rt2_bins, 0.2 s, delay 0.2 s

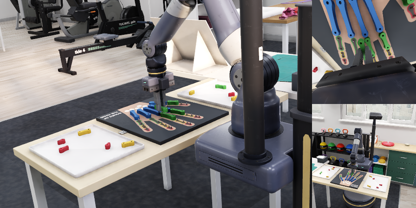R 450 53 860, 0 -1 -100, -5 -100 1, 10. Base. Camera -728 968 1375, 75 -57 -32, -63 -77 -10

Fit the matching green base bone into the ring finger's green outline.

0 129 130 125 128 128 126 255 128 128 128
